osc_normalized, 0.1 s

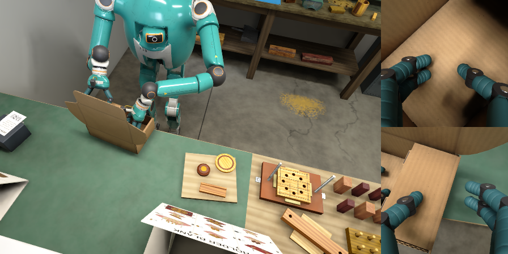R 540 -142 104, 65 2 -76, 14 -99 9, 57, tips 0 -39 145, 12 35 147, -12 36 147. L 573 2 23, 36 -39 -85, -84 -54 -10, 35, tips 0 26 146, 12 -25 147, -12 -26 147. Base. Camera 1192 344 962, -60 -6 -80, -18 98 7

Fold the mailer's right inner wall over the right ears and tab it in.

[0.003, -0.002, -0.019, 0.005, 0.044, -0.029, 0.24, 0.000, 0.008, 0.000, 0.000, -0.010, 0.000, 0.000, -0.010, 0.000, 0.000, 0.000, 0.000, 0.000, 0.000, 0.000, 0.36, 0.000, 0.000, 0.000, 0.000, 0.000, 0.000, 0.000, 0.000, 0.000, 0.000, 0.000, 0.000]
